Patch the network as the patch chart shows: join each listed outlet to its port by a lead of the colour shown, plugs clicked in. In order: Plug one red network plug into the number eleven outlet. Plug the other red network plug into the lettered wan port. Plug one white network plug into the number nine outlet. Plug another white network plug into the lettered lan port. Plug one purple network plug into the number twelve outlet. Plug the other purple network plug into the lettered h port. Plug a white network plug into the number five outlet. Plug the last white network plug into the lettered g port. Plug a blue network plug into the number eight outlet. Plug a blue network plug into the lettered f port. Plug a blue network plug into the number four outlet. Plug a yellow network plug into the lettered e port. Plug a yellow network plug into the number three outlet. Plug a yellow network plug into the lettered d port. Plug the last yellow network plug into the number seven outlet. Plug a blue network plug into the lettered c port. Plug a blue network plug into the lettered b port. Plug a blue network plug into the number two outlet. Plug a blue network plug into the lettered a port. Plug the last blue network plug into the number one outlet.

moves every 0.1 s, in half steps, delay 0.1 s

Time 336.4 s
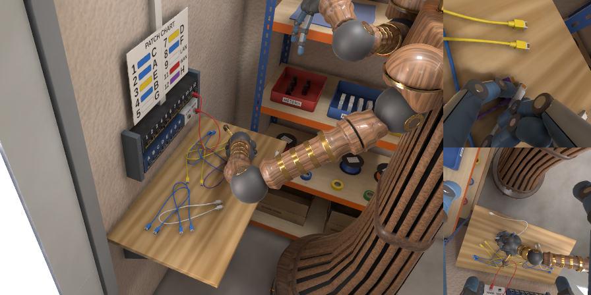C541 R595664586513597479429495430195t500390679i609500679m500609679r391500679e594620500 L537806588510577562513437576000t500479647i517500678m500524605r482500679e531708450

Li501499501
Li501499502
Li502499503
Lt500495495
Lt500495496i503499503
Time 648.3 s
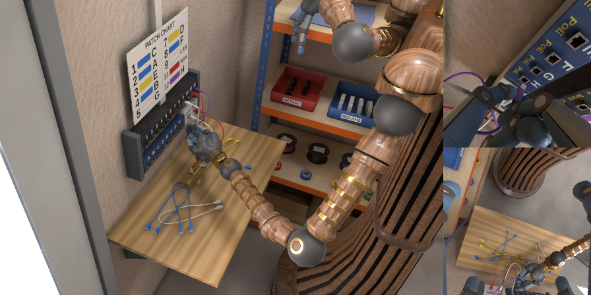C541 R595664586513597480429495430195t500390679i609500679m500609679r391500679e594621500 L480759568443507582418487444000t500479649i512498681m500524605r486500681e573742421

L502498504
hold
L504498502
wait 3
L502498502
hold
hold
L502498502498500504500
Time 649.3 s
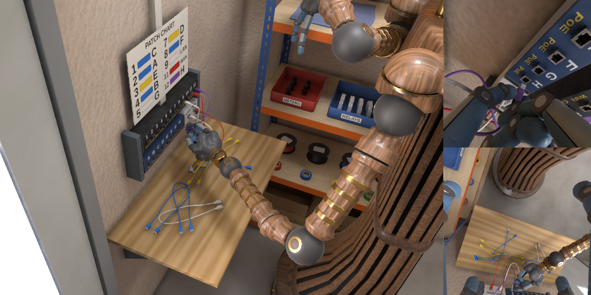C541 R595664586513597479429495430195t500390679i609500679m500609679r391500679e594621500 L480759570443507582418487444000t500479649i512498681m500524605r486500681e573742423

L500498502495500507500
L496498500493498509500
L494498501491498509500
L496498502493500507500
L498498504
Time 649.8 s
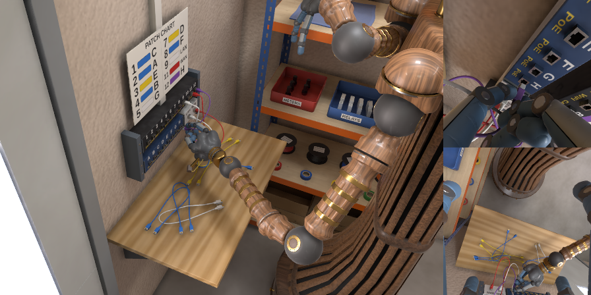C541 R595664586513597480429495430195t500390679i609500679m500609679r391500679e594621500 L479759569442508581419480444000t500479649i512498681m500524605r486500681e571741422

L500498502500500502500
hold
hold
hold
L502498502500502500500
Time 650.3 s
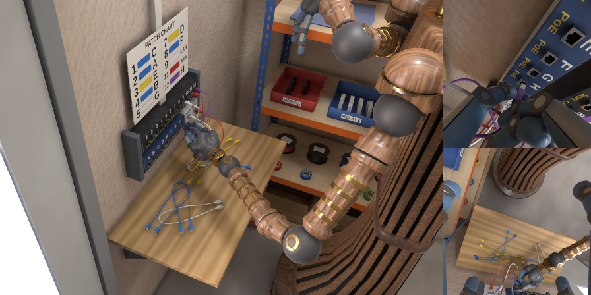C541 R595664586513597480429495430195t500390679i609500679m500609679r391500679e594621500 L478759570442508581420478445000t500479649i512498681m500524605r486500681e571741423

L502498502500506502500
L502496502500508502500
L500496502500506502500
hold
L502498502500502500500
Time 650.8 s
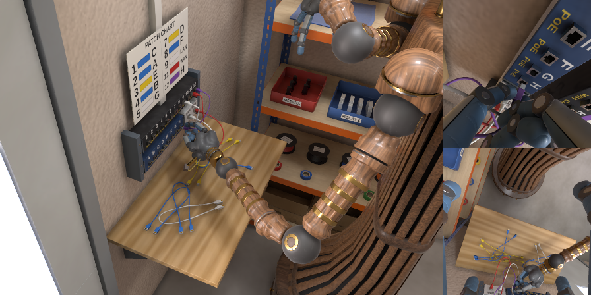C541 R595664586513597480429495430195t500390679i609500679m500609679r391500679e594621500 L478759570446507584417477448000t500479649i512498681m500524605r486500681e570740423

L504498502
hold
hold
hold
L502500500502500502500
L502500500506502501500
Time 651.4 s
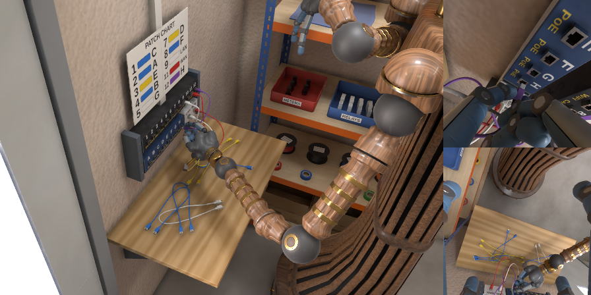C541 R595664586513597480429495430195t500390679i609500679m500609679r391500679e594621500 L478759570447507584417477449000t500479649i512498681m500524605r486500681e570740422

L502500502510504503500
L502500502512504503500
L502502500512504503500
L502500498510502503500
hold
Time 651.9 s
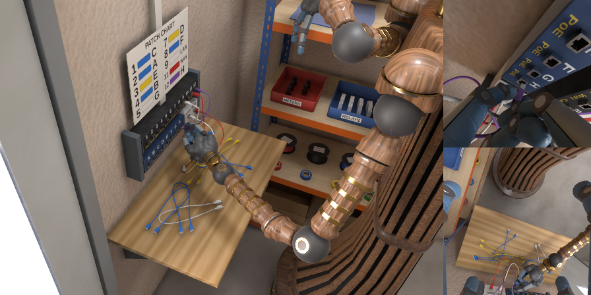C541 R595664586513597480429495430195t500390679i609500679m500609679r391500679e594621500 L478759570449498586416480450000t500479649i512498681m500524605r486500681e581749430

hold
hold
hold
hold
hold
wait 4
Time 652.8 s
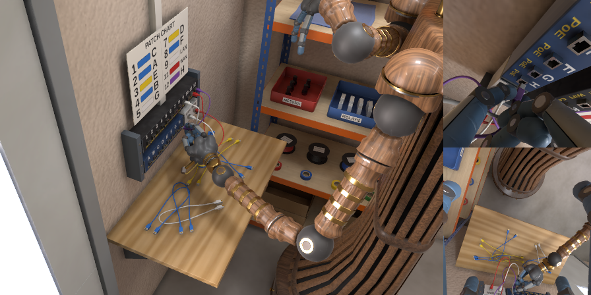C541 R595664586513597479429495430195t500390679i609500679m500609679r391500679e594621500 L478759570449496586416481450000t500479649i512498681m500524605r486500681e584751432

hold
hold
hold
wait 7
L502498502496500500500
L504498502492498499500
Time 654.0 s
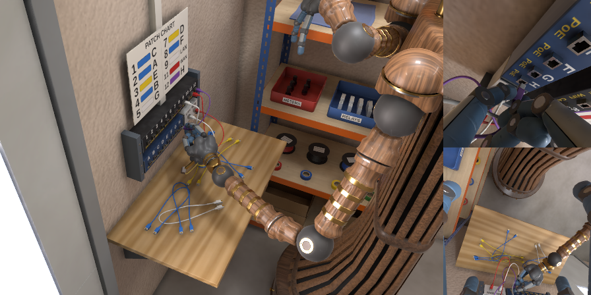C541 R595664586513597480429495430195t500390679i609500679m500609679r391500679e594621500 L478759570449496586416481450000t500479649i512498681m500524605r486500681e584751432

L504496502488496499500
L504494504486496499500
L504496504488498499500
L502496502492498501500
hold
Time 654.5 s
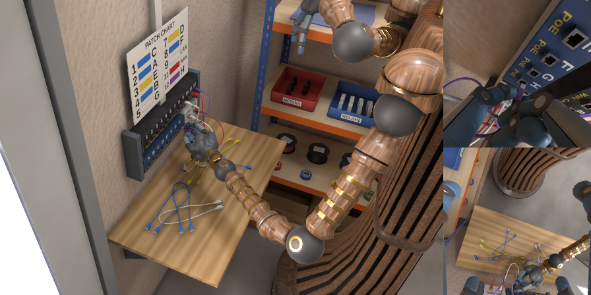C541 R594664586513597480429495430195t500390679i609500679m500609679r391500679e594621500 L478759570447505585417476450000t500479649i512498681m500524605r486500681e572742424

hold
hold
hold
L502496500497500490500
L502494502496500482500
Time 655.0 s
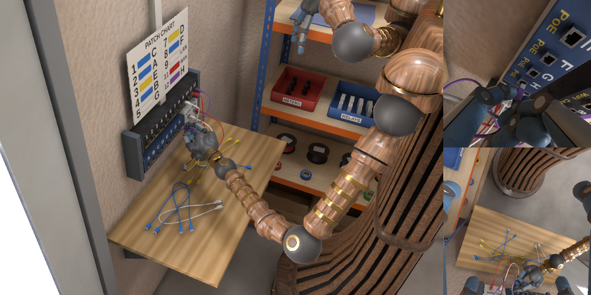C541 R595664586513597479429495430195t500390679i609500679m500609679r391500679e594621500 L478759570447507584417477450000t500479649i512498681m500524605r486500681e571741423

L498494502496500482500
L500496502497500486500
L500494502497500492500
hold
L502496502
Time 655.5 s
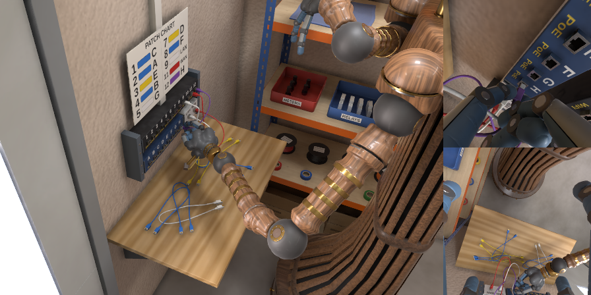C541 R594664586513597480429495430195t500390679i609500679m500609679r391500679e594621500 L477759570448516584415486450000t500479649i512497681m500524605r486500681e558728418

L502496504
L502496504500500502500
L502498502500500504500
L502500504501500506500
L504500504503502510500
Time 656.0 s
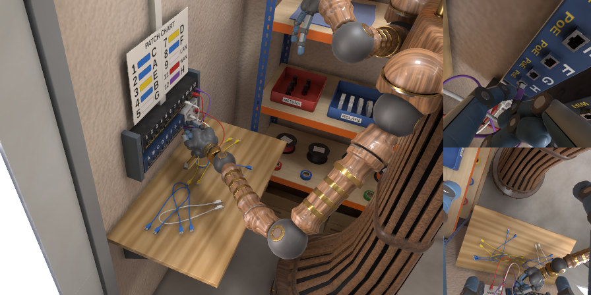C541 R595664586513597480429495430195t500390679i609500679m500609679r391500679e594621500 L477758570448515584415484450000t500479649i512497681m500524605r486500681e558728419

L502500502503510510500
L498502498503518512500
L496504496503520512500
L496502496503518508500
L496500498503514506500
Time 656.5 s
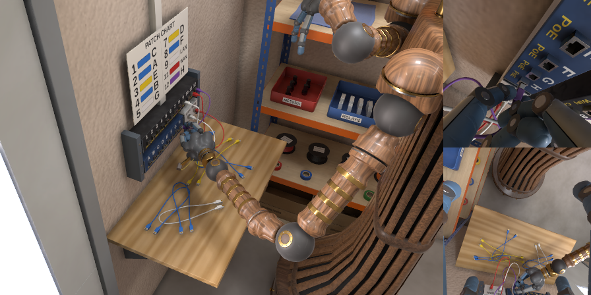C541 R595664586513597480429495430195t500390679i609500679m500609679r391500679e594621500 L477759570458508590411477460000t500479649i512497681m500524605r486501681e564735421

L496500498500510504500
L496500500500508502500
L494498501500506500500
L494498501500504500500
L494498503500502500500
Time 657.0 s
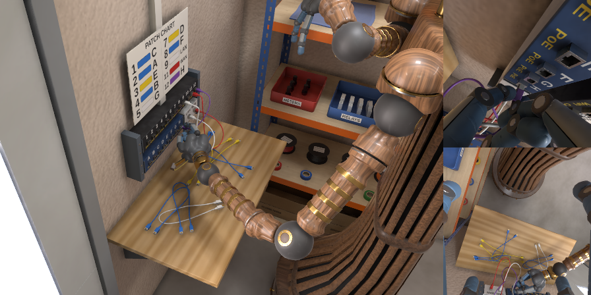C541 R595664586513597480429495430195t500390679i609500679m500609679r391500679e594621500 L476759570466506594409475468000t500479649i512496681m500524605r486499681e564736423

hold
L496500502
hold
hold
hold
L496498502
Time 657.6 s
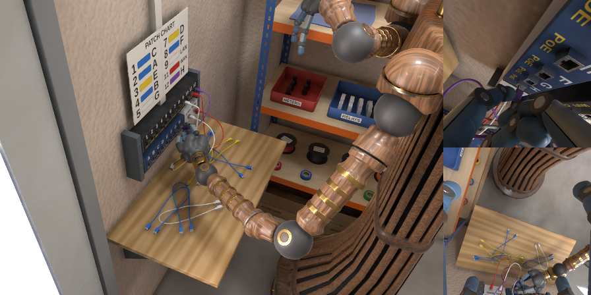C541 R595664586513597480429495430195t500390679i609500679m500609679r391500679e594621500 L476759570467506594408475469000t500479649i511495681m500524605r486498681e563736424

L494498503
L492500505
L492500505
L490498505
L490498505
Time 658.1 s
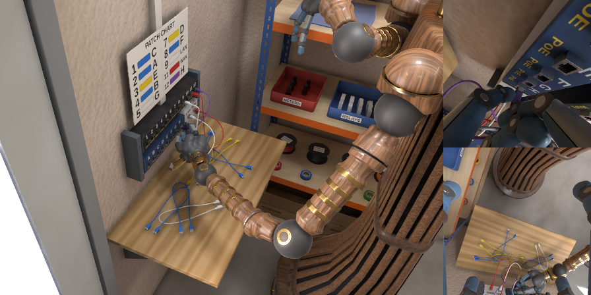C541 R595664586513597480429495430195t500390679i609500679m500609679r391500679e594621500 L475759570467506594408475469000t500479649i511493680m500524605r485497682e563736424

L491500507
hold
L492500505
hold
hold
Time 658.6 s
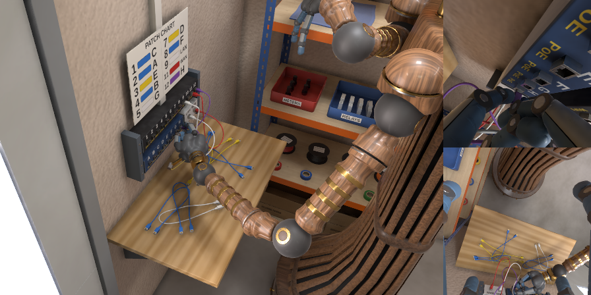C541 R595664586513597480429495430195t500390679i609500679m500609679r391500679e594621500 L474759570467506594408475470000t500479649i510491680m500524605r485497682e562736425

Lt500495492i508500501r497500500
Lr494500500
Lt500495493r492500501
Li508500501
Lt500495495i505502500r499500500
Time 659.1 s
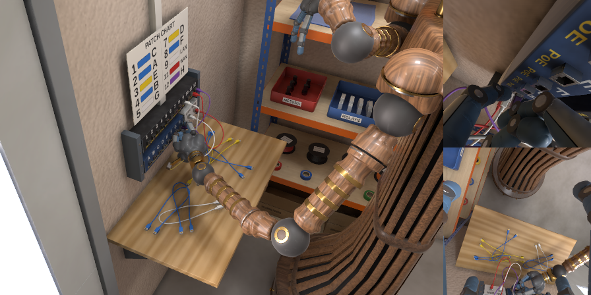C541 R594665586514597479429495430195t500390679i609500679m500609679r391500679e594621500 L472760571467506594408476469000t500479648i517491680m500524604r479497682e562736425

Lt500495496i505505500r501501498
Lt500495495i502506499r500502498
Lt500495492i501506499
Lt500495492r499502498
Lt500495492
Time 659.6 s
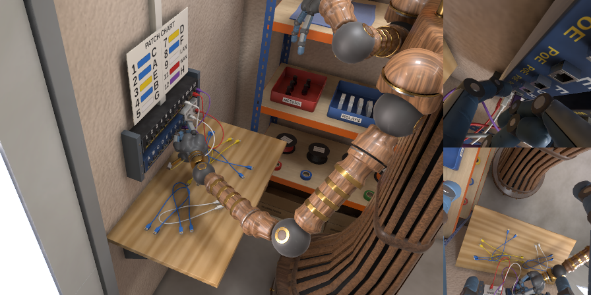C541 R595664586513597480429495430195t500390679i609500679m500609679r391500679e594621500 L473759570466506594408476469000t500479647i521498679m500524605r478499680e562736425

Lt500495493i501501500
Lt500495493i501501500
hold
L504498500502502496500t500495494
L504498500503502492500t500495495
L506498499507504489500
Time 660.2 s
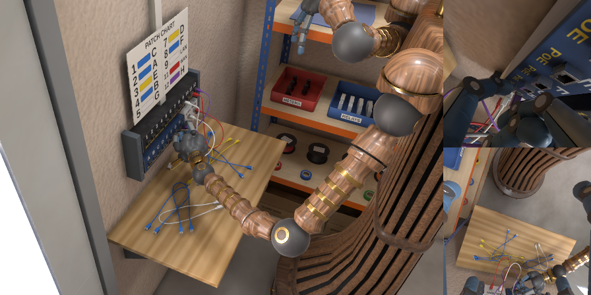C541 R595664586513597480429495430195t500390679i609500679m500609679r391500679e594621500 L473759570467506594407478469000t500479647i522500679m500524604r478500679e562736425

L506498499511504485500t500495495
L506498499511504483500t500495495
L508498499511504483500t500495496
L510498497509506485500t500495495
L512498497507510489500t500495492
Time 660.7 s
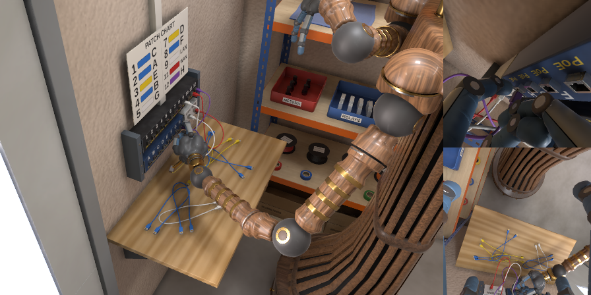C541 R595664586513597480429495430195t500390679i609500679m500609679r391500679e594621500 L474759570471502596404495472000t500479649i522500679m500524605r478500679e563737426

L516498497503512494500t500495492
L520498498502514498500t500495492
L516498501500512500500t500495493
L512498505500508500500
Lt500495494
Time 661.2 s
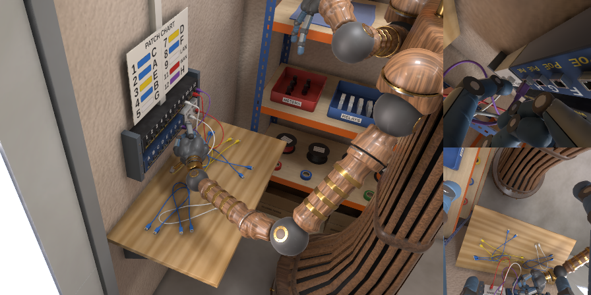C541 R595664586513597480429495430195t500390679i609500679m500609679r391500679e594621500 L478759569481500598402500481000t500479647i522500679m500524605r478500679e561735426

Lt500495495
Lt500495495
Lt500495496
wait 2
L502496504t500495492
hold
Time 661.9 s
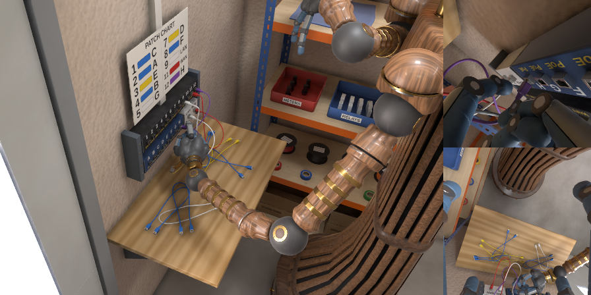C541 R595664586513597480429495430195t500390679i609500679m500609679r391500679e594621500 L478759569483500598402500483000t500479649i522500679m500524605r478500679e560735426

L502496504t500495492
Lt500495493
hold
Lt500495494
Lt500495495
Li492500500r508500500
Lt500495496
Li492500499r508500499
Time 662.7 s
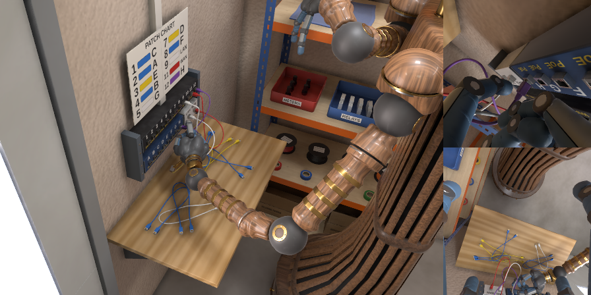C541 R595664586513597480429495430195t500390679i609500679m500609679r391500679e594621500 L478759570483500598402500483000t500479648i522500679m500525604r478500679e560735426

Li489500496r511500497
Lt500495492i488500495r512500495
Lr512500495
Lt500495492i487500494r514500493
Li485501492r516500491
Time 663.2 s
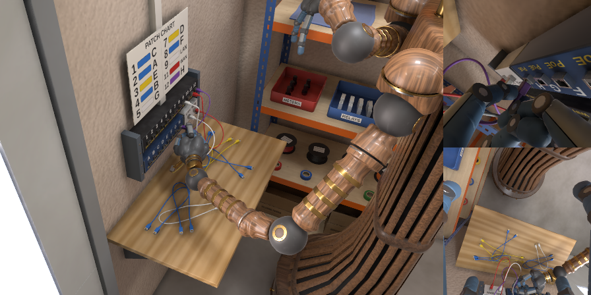C541 R595664586513597480429495430195t500390679i609500679m500609679r391500679e594621500 L478759570483500598402500483000t500479647i512500678m500524605r488500679e560735426

Li484501490r516499490
Lt500495494i484501490
Lt500495495
Lt500495496
hold
hold
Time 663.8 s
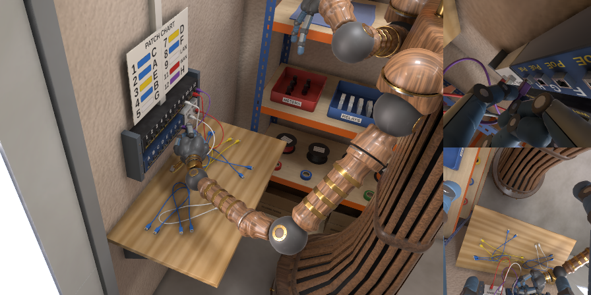C541 R595664586513597480429495430195t500390679i609500679m500609679r391500679e594621500 L478759570483500598402500483000t500479649i511500678m500524605r489500679e560735426

L502498500
L500498500
L496498500
L492498501
L490498501
L490498503
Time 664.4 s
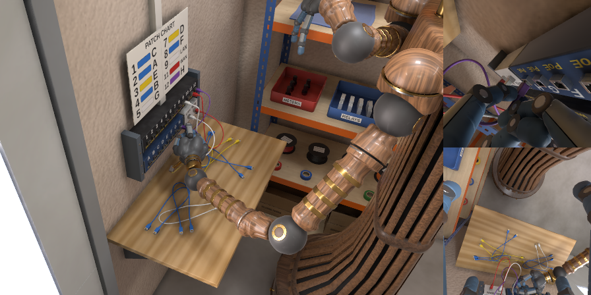C541 R595664586513597480429495430195t500390679i609500679m500609679r391500679e594621500 L477759570483500599401500483000t500479649i511497678m500524605r489497679e560735427

L488498505
L486500505
L484500503
L484498503
L484498503
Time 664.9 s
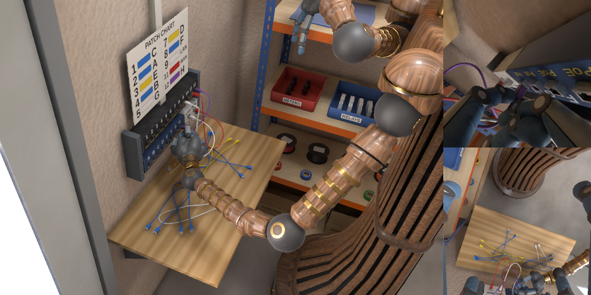C541 R595664586513597480429495430195t500390679i609500679m500609679r391500679e594621500 L476759570484500599401500484000t500479649i510493678m500524605r489494678e558734428

L486498503t500495493i487512493r515512492
Lt500495492i484512490r516512490
Lt500495493
Lr516512490
L486498503t500495495
L488498503t500495494
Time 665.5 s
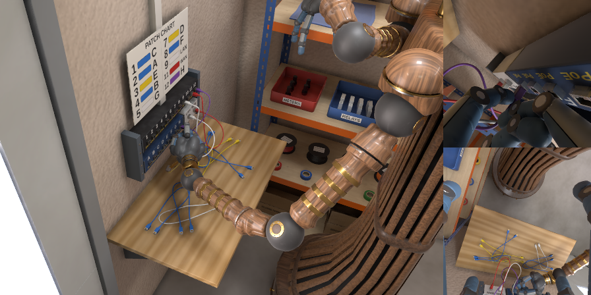C541 R595664586513597480429495430195t500390679i609500679m500609679r391500679e594621500 L475759570484500599401500484000t500479648i510491677m500524605r489493678e558734429

L492498503
L496498502
L504498502
L510500499
L510500499
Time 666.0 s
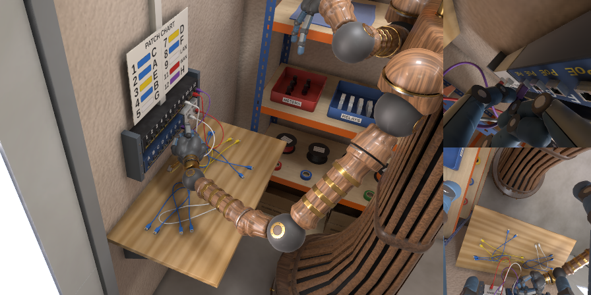C541 R595664586513597479429495430195t500390679i609500679m500609679r391500679e594621500 L476759570484500599401500484000t500479648i510497677m500524605r488498678e558734428

L508500499
L506498501
hold
hold
hold
Lt500495492i508500501r492500501
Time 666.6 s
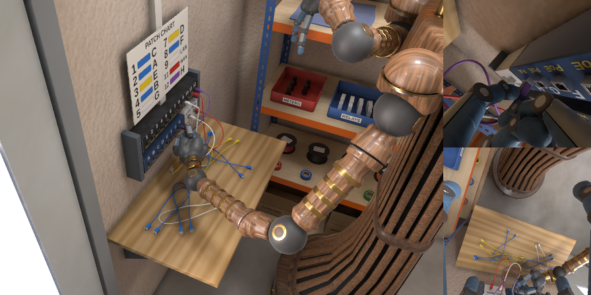C541 R594664586513597480429495430195t500390679i609500679m500609679r391500679e594621500 L478759570483500599401500483000t500479649i510502677m500524605r488502678e560735427

Lt500495492
Lt500495492
Li508500500r492499500
Li505499500r497499500
Lt500495494i502499500r499498500
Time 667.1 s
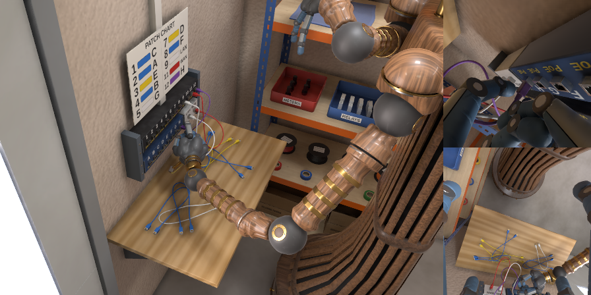C541 R594664586513597480429495430195t500390679i609500679m500609679r391500679e594621500 L477759570483500598402500483000t500479646i519502678m500524604r480502678e560735427

Lt500495495i500499501
Lt500495496r502499500
Lt500495496
Lt500495496r501500500
hold
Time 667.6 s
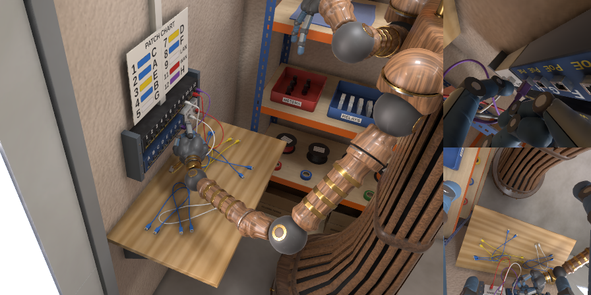C541 R595664586513597479429495430195t500390679i609500679m500609679r391500679e594621500 L478759570483500598402500483000t500479649i520501679m500524605r480500679e560735427

Lt500495491
L504498500t500495492
L506498495t500495492
L507498487t500495493
L510498475
L511498463t500495494
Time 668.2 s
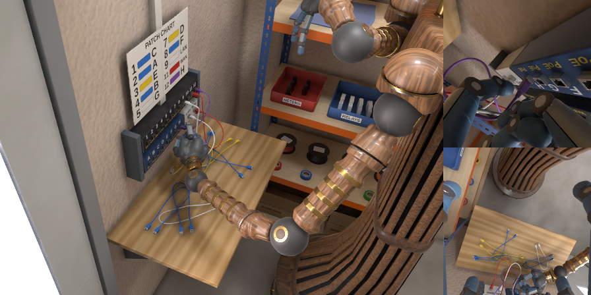C541 R595664586513597479429495430195t500390679i609500679m500609679r391500679e594621500 L478759567483500598402500483000t500479646i520501679m500524604r480500679e561735426

L511498445t500495495
L510498431t500495495
L509498425496504504500t500495496
L510496429495508508500
L511496443493512513500t500495492
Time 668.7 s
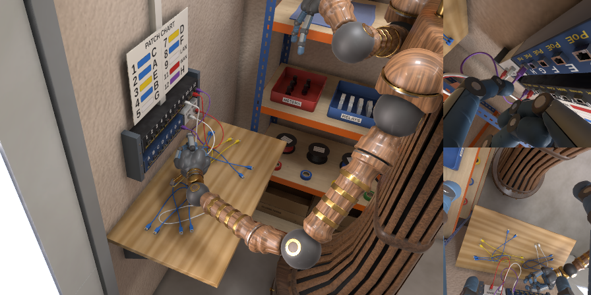C541 R595664586513597479429495430195t500390679i609500679m500609679r391500679e594621500 L480759552483501599401499483000t500479648i520500679m500524605r480500679e567733414

L510494459490514519500t500495492
L512492473488518523500t500495492
L515492483486520525500t500495493
L515492487484522527500t500495494
L515492487484522527500
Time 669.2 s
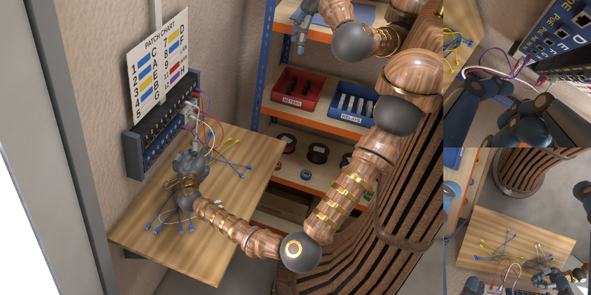C541 R594664586513597479429495430195t500390679i609500679m500609679r391500679e594621500 L484758541496508600402480497000t500479646i520500679m500524605r480500679e565726407

L515490487486522527500t500495495
L515490487486522527500t500495495
L515492487486522525500t500495495
L517492488488522525500
L517490488488522527500t500495492
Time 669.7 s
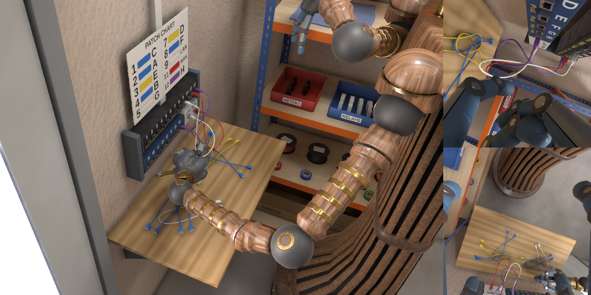C541 R595664586513597480429495430195t500390679i609500679m500609679r391500679e594621500 L488757536513524596414455524000t500479648i520500679m500524605r480500679e557715403

L515490489486522527500
L517490488488524525500t500495492
L517490488488524525500
L515492489488524525500t500495494
L517494488488524525500
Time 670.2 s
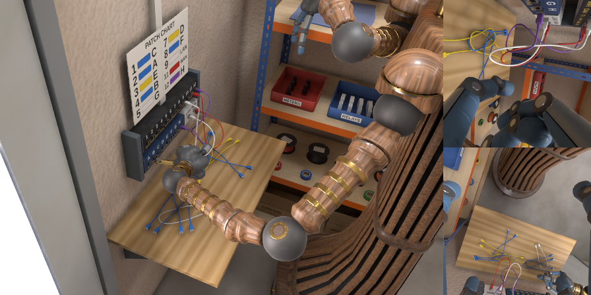C541 R595664586513597480429495430195t500390679i609500679m500609679r391500679e594621500 L492755532525540588436439546000t500479646i520500679m500524604r480500679e550705402

L515496491488524525500t500495495
L513500493490526525500t500495495
L512506497490526523500t500495495
L510510497490524523500
L510514499490526525500t500495492
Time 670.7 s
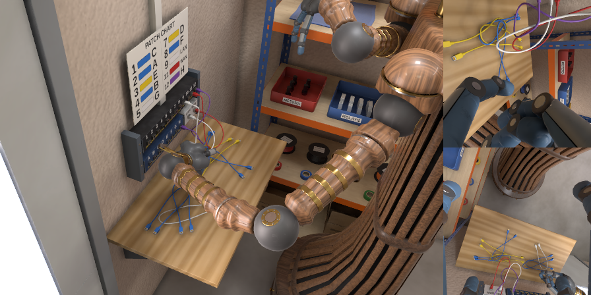C541 R595664586513597480429495430195t500390679i609500679m500609679r391500679e594621500 L496757529534555576464433565000t500479648i520500679m500524605r480500679e544696403

L510516499488526525500
L510516499488526523500t500495492
L510516499490526523500
L510516499490526523500t500495494
L510516501490526523500
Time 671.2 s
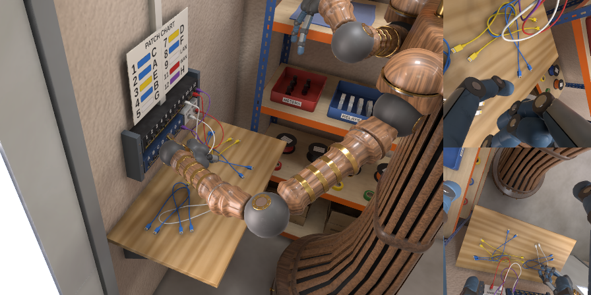C541 R595664586513597480429495430195t500390679i609500679m500609679r391500679e594621500 L497762528537569563494434575000t500479646i520500679m500524604r480500679e538689407

L510516501490528523500t500495495
L512516501490528523500t500495495
L510516499490528521500t500495496
L510518499490528521500t500495496
L512518499490528521500t500495495
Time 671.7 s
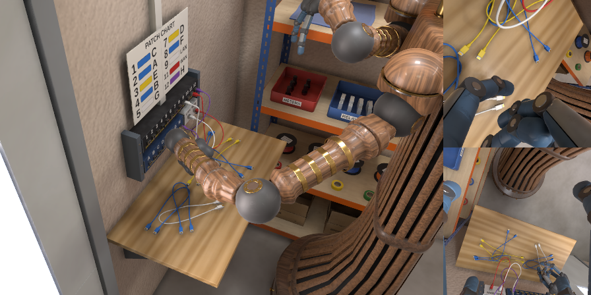C541 R595664586513597480429495430195t500390679i609500679m500609679r391500679e594621500 L500768527535583544532445577000t500479649i520500679m500524605r480500679e532682412

L512516501490528521500t500495492
L512518501490528521500
L512518499490528521500t500495492
L512518499490528521500t500495493
L512518499490528521500
